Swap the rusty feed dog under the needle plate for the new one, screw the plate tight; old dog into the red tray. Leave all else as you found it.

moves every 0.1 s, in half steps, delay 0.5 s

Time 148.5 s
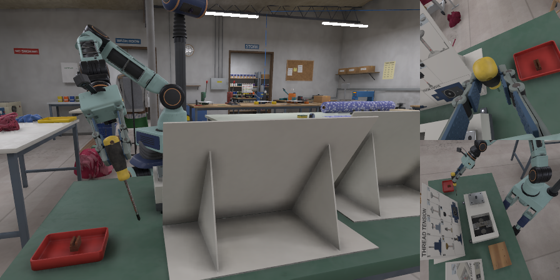C512 R453533388539564434408521466032e394451508

hold
R499514499510502504500
R500514497520502509500
R497514497531502515500e468532489
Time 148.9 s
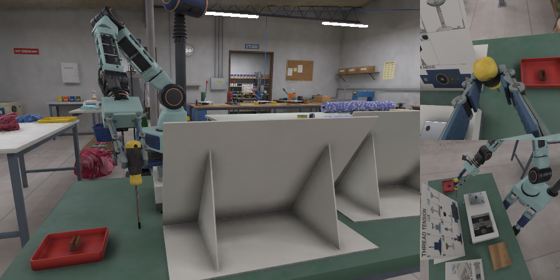C512 R459537392537561430412500453032e408439504

R496514498536502518500
R493514498539502518500
R496512498541502519500
R497512497540502522500
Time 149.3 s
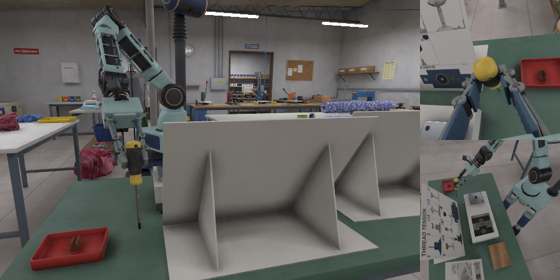C512 R459537392537561430412499453032e409439504

R499512496539502524500
R497512497538502522500
R497512500539504521500
R497512500534502518500
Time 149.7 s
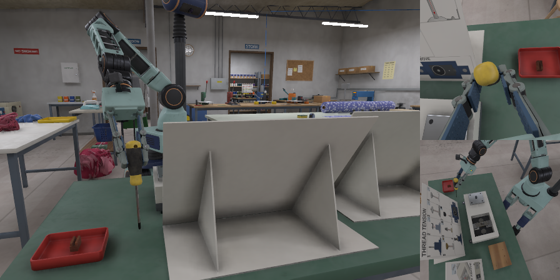C512 R460537391529579446412500452032e403445500

R500512500525502515500
R497512503515502510500
hold
hold
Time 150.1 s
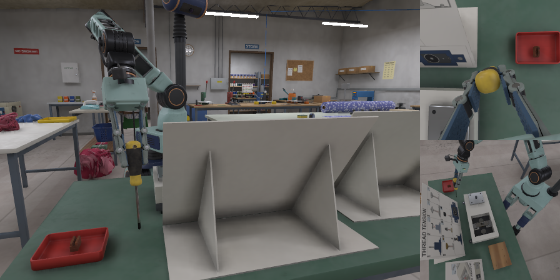C512 R460536390516594471412500452031e412447484

R496502504e499508493
R498490504506500503500
R510462504504490504500
R527436508501474504500
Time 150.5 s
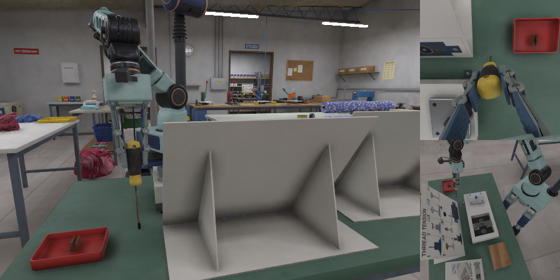C512 R461536389509598483412500453031e417448478

R548420518501452507500
R567416527501430510500e521488496
R581424539500416511500e521492491
R589432550501404513500e526492489
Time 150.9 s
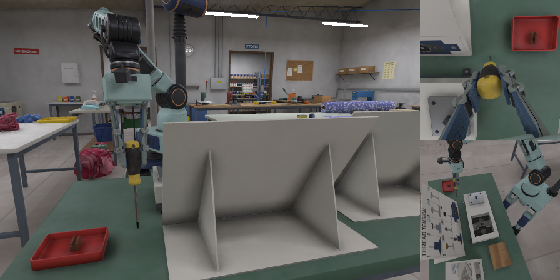C512 R460536390507599485412499453031e417449478

R590448560503400511500e524496488
R593460569503398511500e522500485
R594474579503396509500e520504484
R590486583504398507500e519508479
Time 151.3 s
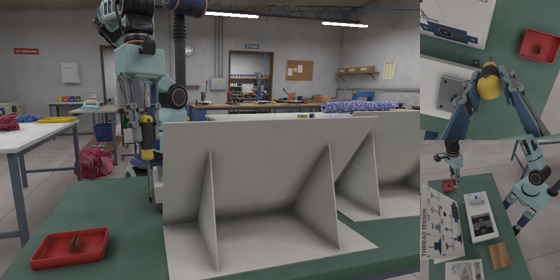C512 R472518394506599489440495420031e422445478

R587496588504398507500e519512476
R584500591503396506500e523514472
R582502595503396506500e528518468
R580504595504400504500
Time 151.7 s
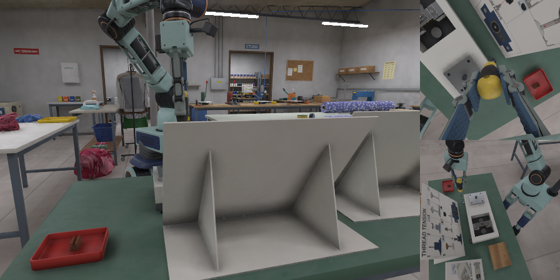C512 R489508406504600493502492400031e426444476

R571506587504408504500
R565508579504416502500
R544518555503442500500
R523528530503468500500
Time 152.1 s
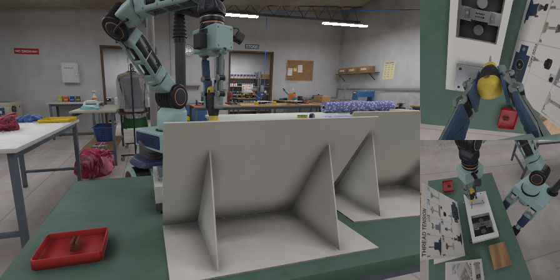C512 R508506425502600496571496430031e431446471

R508528512503488500500e506520483
R503522503
R500512500500500500500
hold
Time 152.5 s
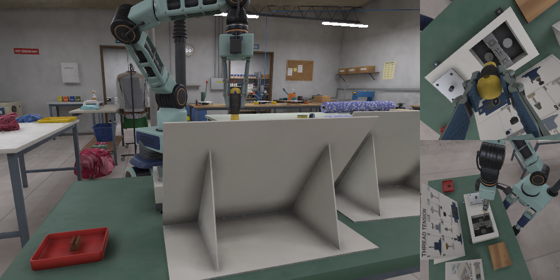C512 R525507446500600499600500499031e440450463

hold
hold
R499510501
R497520503
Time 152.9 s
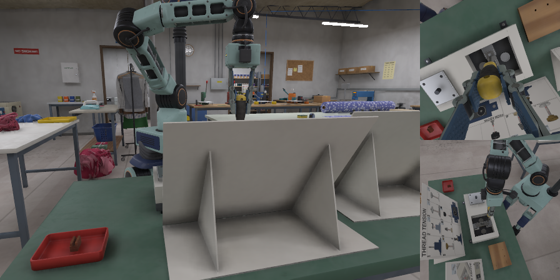C512 R527513448500600500600500508031e441453461

R496522501
R499516501501508499500
R500510500500548500500
R500508500500594500500
R501508499500616500500e507450543
